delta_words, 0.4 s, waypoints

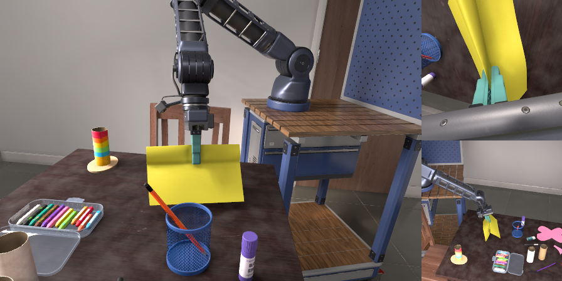R -25 283 622, 6 96 -29, -16 29 94, 2. Camera 390, 2 35 94, 100 -4 0

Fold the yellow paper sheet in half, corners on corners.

R right 3 up 17 near 18 tipnear 20 tipright 3 open 2
